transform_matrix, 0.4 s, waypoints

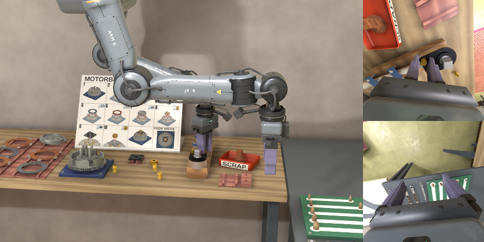R 505 -243 217, 0 0 -100, 0 100 0, 94. L 300 215 86, -1 -1 -100, -57 -82 1, 24. Base. Camera 425 -1711 775, -10 95 -29, 99 11 0
right matrix: -1.000 0.000 0.000 0.505 0.000 1.000 0.000 -0.243 0.000 0.000 -1.000 0.217; gripper: 0.094
left matrix: 0.821 -0.571 -0.007 0.300 -0.571 -0.821 -0.005 0.215 -0.003 0.009 -1.000 0.086; gripper: 0.024
base: 0.000 0.000 0.000

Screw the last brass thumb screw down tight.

left matrix: 0.992 0.124 -0.002 0.301 0.124 -0.992 0.000 0.214 -0.002 0.000 -1.000 0.086
